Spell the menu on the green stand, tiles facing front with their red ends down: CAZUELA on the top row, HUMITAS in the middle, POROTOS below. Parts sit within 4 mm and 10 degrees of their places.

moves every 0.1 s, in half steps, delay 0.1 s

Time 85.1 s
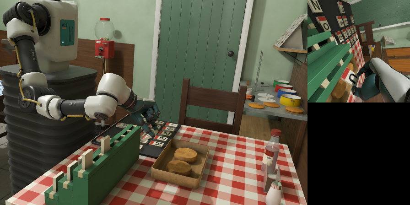C517 R503588453566573484526497597019t515522624i515568626m506545563r490542556l478542551e398574463

R448448457485500461500
R438454459485498461500
R425462462484498462500
R413470463484500462500
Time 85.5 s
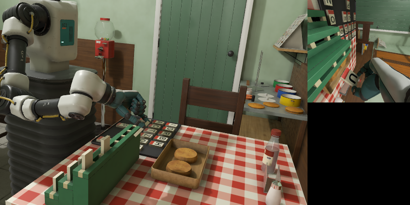C517 R493578444583552479525500597019t515522624i515568626m506545562r490542556l478542551e379573455

R405478466484500462500
R406486470483500467500
R422492477484502472500
R442496480486502479500
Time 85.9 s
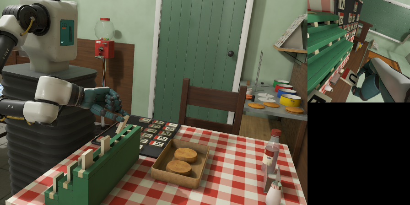C517 R476573437592529475525504597019t515522624i515568626m506545562r490542556l478542551e353565450

R461500485488502483500
R480506487491502488500
R496512489495502491500
R511518489
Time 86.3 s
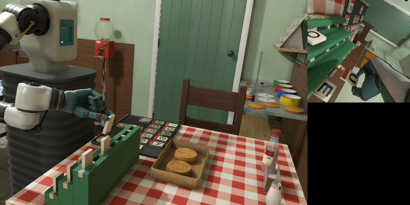C517 R469573434595518473526508596019t515522624i515568626m506545562r490542556l478542551e346562450

R526524490
R529524492
hold
hold
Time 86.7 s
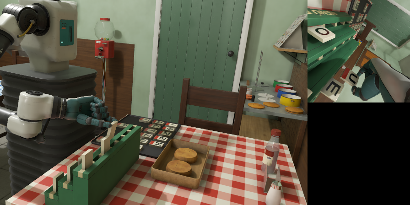C517 R473578432595516472527508596019t515522624i515568626m506545562r490542556l478542551e352568454

hold
hold
R500498503
R503504502t503519496r500501499
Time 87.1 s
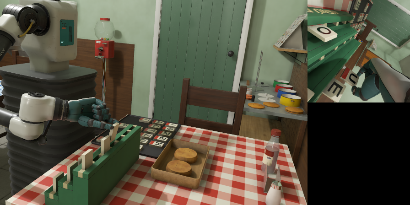C517 R473578432595516472527508596019t515522624i515568626m506545562r490542556l478542551e352568454

R505512504502502501500
R509516505
R515510507
R514506505502500494500
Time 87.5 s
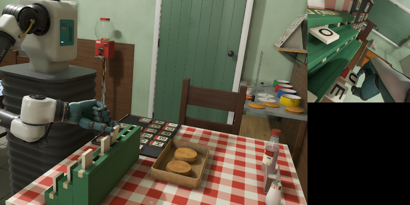C517 R474581432594517471528508596019t516522625i515568626m506545562r490543556l478542551e354571456

R502504504505500484500
R486504505506502482500
R472502506504502488500
R471502508
